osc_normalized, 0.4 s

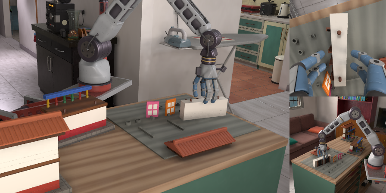R 844 2 95, 0 0 -100, 73 -68 0, 65, tips 19 -40 146, 18 41 146, -18 41 146, -18 -40 146. Base. Camera 1217 -1428 603, -39 86 -34, 90 43 5

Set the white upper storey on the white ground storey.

[-0.001, 0.000, -0.120, 0.000, 0.000, 0.000, -0.03, 0.000, 0.000, 0.000, 0.000, 0.000, 0.000, 0.000, 0.000, 0.000, 0.000, 0.000, 0.000, 0.000, 0.000, 0.000]
